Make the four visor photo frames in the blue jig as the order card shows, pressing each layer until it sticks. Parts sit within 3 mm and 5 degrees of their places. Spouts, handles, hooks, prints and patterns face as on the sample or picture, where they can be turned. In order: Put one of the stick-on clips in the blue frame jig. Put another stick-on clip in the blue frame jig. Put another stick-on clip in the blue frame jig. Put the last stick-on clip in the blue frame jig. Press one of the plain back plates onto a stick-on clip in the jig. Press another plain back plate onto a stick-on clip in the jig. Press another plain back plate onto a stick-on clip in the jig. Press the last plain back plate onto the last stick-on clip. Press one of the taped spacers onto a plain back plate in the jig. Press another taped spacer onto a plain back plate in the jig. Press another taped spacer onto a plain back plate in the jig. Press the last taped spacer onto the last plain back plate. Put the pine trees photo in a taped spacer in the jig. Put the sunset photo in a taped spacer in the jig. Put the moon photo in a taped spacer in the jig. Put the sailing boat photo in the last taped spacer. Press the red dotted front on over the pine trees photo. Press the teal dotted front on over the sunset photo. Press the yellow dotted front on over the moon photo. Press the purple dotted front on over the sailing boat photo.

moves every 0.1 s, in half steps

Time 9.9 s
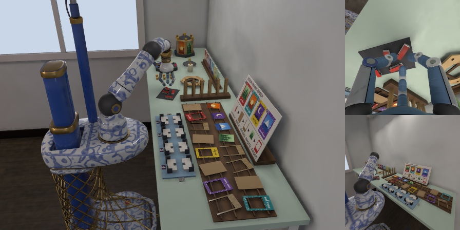C532 R489707692505600502589494545027t500478647i518510646m482511646e475626608

R505526505
R506532507500502500500
R505530503
R504520499
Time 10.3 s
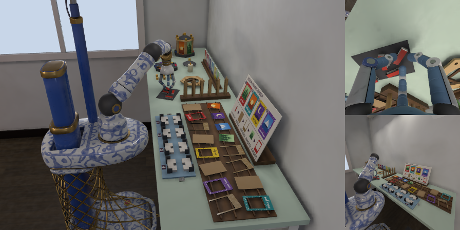C532 R490712693505600502590495543027t500478647i518510646m482511646e476629610

R502512498
hold
R501502496
Rt500503500i498499501m501499501
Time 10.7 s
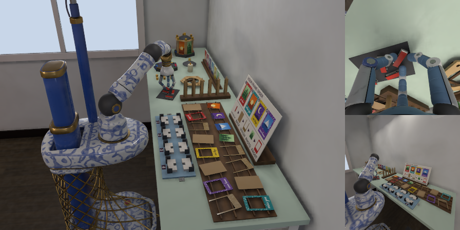C532 R490713693505600502590494543027t500478647i518510646m482511646e476630610

Rt500506500i496498501m503498501
Ri496498500m504497500
Rt500506500i495497500m505497500
Rt500506500i495497500m505497500
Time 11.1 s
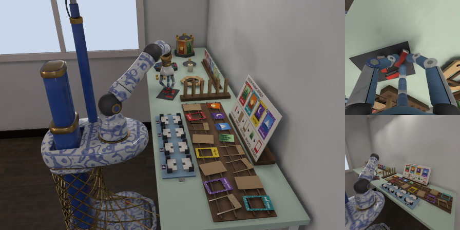C532 R490713693505600502590494543017t500484647i515509647m485509647e476630610

Rt500501500i495497500m505497500
Ri494496499m505497499
Ri494496499m506496499
Rt500500499i494496499m505496499
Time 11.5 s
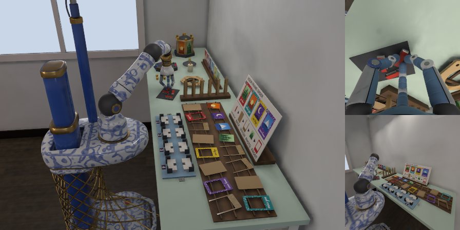C532 R490713693505600502590494543010t500484647i510507647m490507647e476629610

Ri495496499m505496499
Ri495496499m506496499
Rt500504498i496496497m504497497
Rt500508497i492494495m508495495
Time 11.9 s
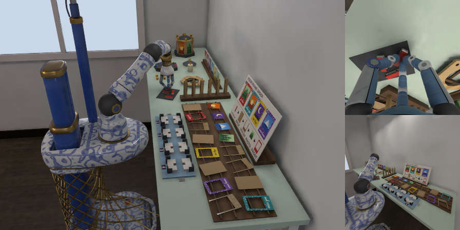C532 R490713693505600502590494543005t500485646i507505648m493505648e476629610

hold
hold
hold
R504496497
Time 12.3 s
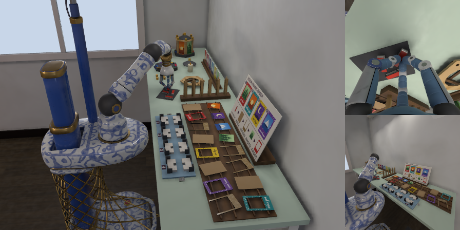C532 R490713693505600502590494543003t500487646i506504647m493504647e476629610

R503486495
R503466485500496502500
R504454471499490504500
R507456443497480505500
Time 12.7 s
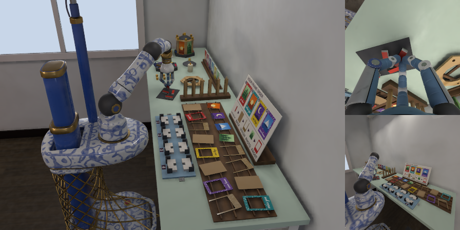C532 R490706691504600502588495546003t500487646i506504647m494504647e475626607

R509468418493470506500
R510482392491462508500e513468446
R512494373490454510500
R514502364488450511500
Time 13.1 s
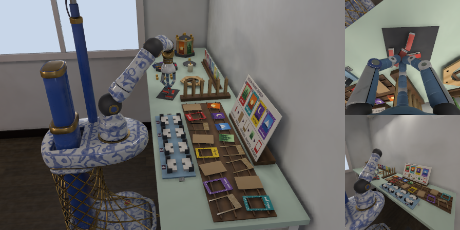C532 R491702670500600497573502568003t500487646i506504647m494504647e478616591

R512502363486450509500
R510504363485450507500
R510504361485448505500e488474443
R509504359482448504500e482474444
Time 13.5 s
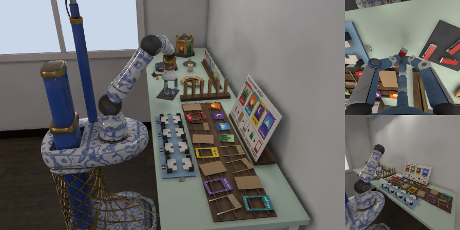C532 R493702643499599488544512589003t500487646i506504647m494504647e477608574

R509502359482450504500e473470448
R510502361484450501500e460466453
R509504365484450501500e450466457
R507506378485456499500e446470468
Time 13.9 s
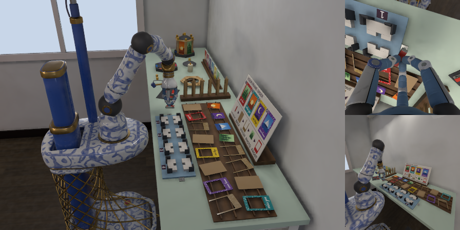C532 R494702614506597477510522597003t500487646i506504647m494504647e468600559

R505510399487464499500
R505516427492474500500
R505522456494484499500
R504520479
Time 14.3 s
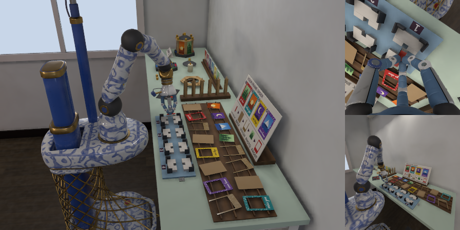C532 R495705599512596473491528596003t500487646i506504647m494504647e460597554

R502516491
R501508496
hold
hold
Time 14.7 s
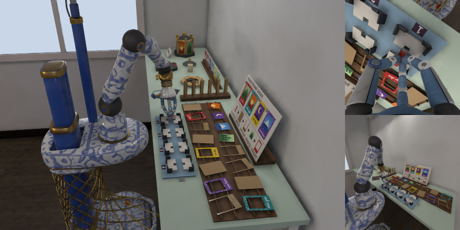C532 R495707598512595472491529595003t500487646i506504647m494504647e461597555

hold
R504506497504498501500
R504510497508498500500
R504512497
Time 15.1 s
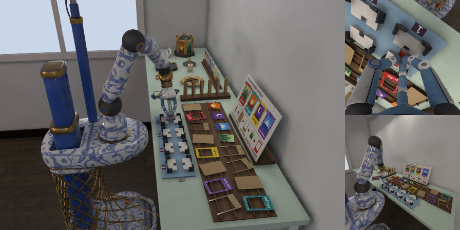C532 R495708598512596475490527596003t500487646i506504647m494504647e461597554

R502512498
R500508498500500502500
R497504496501500506500
R501504496501500512500
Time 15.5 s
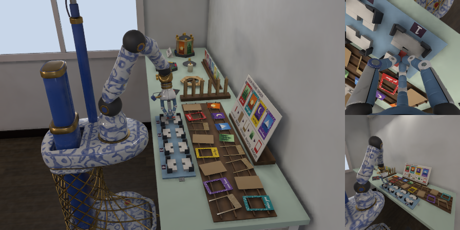C532 R495709598511596476489525596003t500487646i506504647m494504647e462597554

R505506497499502516500
R506504501501502512500
R505502503505500505500
R502502500513500501500
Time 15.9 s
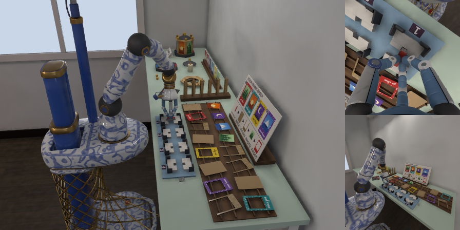C532 R495710598503597477488524596003t500486647i506503647m493503646e466600552

R503504495519500502500
R503506493521500502500
R503510495521500502500e488498484
R503510495515500501500
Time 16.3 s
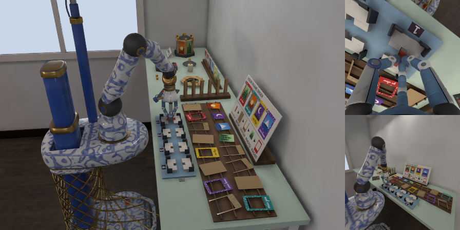C532 R495711598502599489488511599003t500485647i506503646m494503646e463599546

R505510497511500502500
hold
hold
R502502500
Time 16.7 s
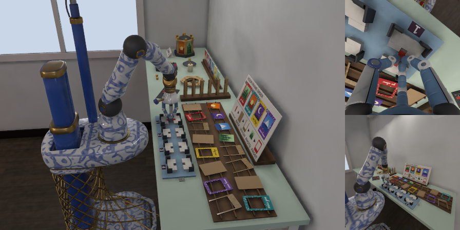C532 R495712597502600494488507599003t500485647i506503646m494503646e463600543

hold
Rm506497496
R502500498t500504498i497499498m503499498
Rt500500499i504503499m496503499
Rt500497500i509506500m492506500
Rt500496500i509506500m492506500
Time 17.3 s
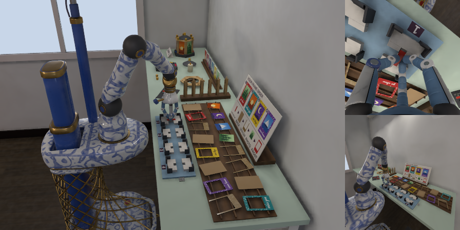C532 R495712598502600494488506599011t500484646i510506646m489506646e463599543

Ri507504501m494504501
Rt500499500
Ri504502501m498501501
Rm498501501
R504500497i504502502m497501501
R504494497i504502502
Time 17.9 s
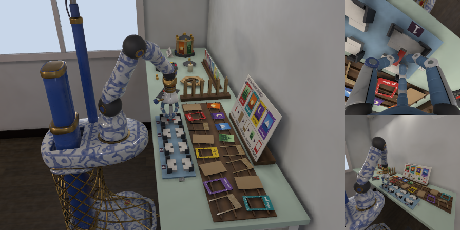C532 R495711598502600494488506599019t500482647i515509646m485509646e463599543

R502484500
R500470510500502500500i501500500m500500501
R499462525502506500500t500497500i501501499m498501500
R497468552502512502500
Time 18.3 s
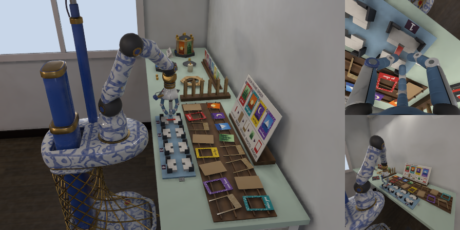C532 R495706600502600494490506599022t500481647i517510647m483509647e459598544

R494480579502520502500t500497500
R492492608504526501500m499501500
R489498625506530501500
R487500633508532500500e557528594
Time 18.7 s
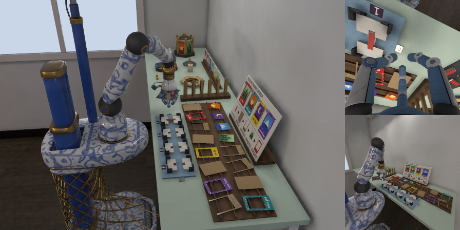C532 R493703622501600497507503600026t500479647i518511646m482510647e466600555

R488502635508532498500e552534601
R488502637508532498500
R488504637506532499500
R488504637507532496500
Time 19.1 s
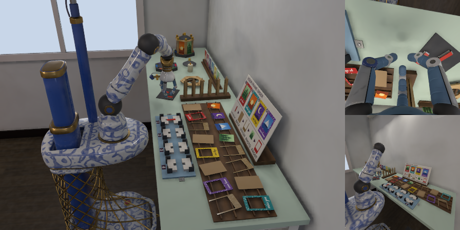C532 R490702651500600500530499595026t500479647i518511646m482511647e476607573

R489504633507532496500
R490506617507528496500
R494512597505524497500e499554600
R496522566505516497500
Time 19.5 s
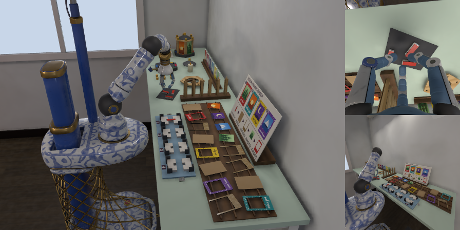C532 R487703676503600504549496587026t500479647i518511646m482511647e477616593

R500530539504510499500
R503526516
R505518503502502500500
hold
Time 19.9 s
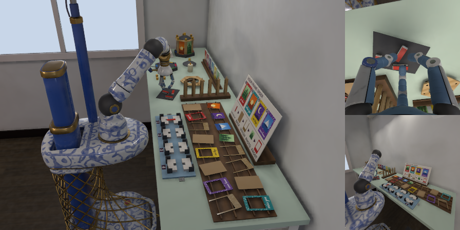C532 R486708682503600505553494585026t500479647i518511646m482511647e478620598

hold
R504502497
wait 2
R504506497
R504512497
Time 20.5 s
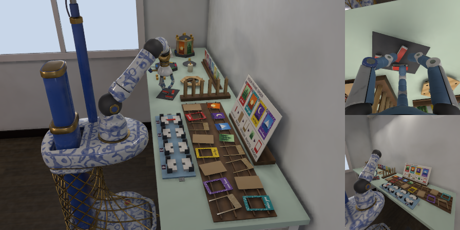C532 R486708682504600505553494585026t500479647i518511646m482511647e478620598

R504520499
R504526499
R504524499
R504516497
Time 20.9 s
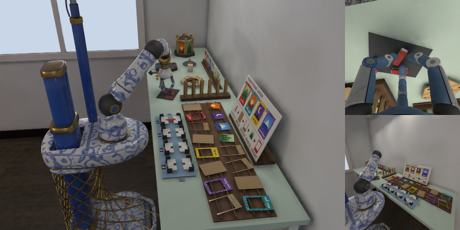C532 R487713682503600505553494585026t500479647i518511646m482511647e479622599

hold
hold
Rt500503500i498499500m503498500
Rt500505500i496498500m505497500
Rt500505500
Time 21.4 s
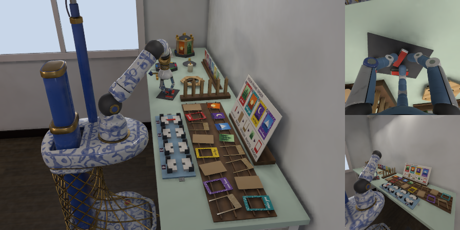C532 R487713682503600505553494585022t500481647i517510646m484509647e479622599

Rt500505500i496497500m505497500
Rt500505500i496497500m505497500
Rt500500499i496497500m505497500
Rt500499499i496497500m505496499
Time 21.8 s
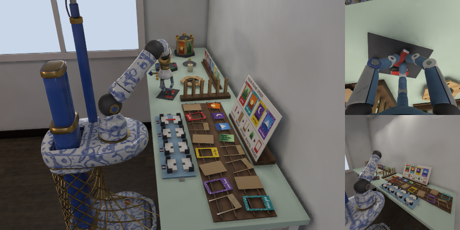C532 R487713682504600505553494585013t500485647i513508647m489507647e479622599

Ri496497500m506496499
Ri495497500m506496499
Ri495497500
Rt500499500i495496499m504497499
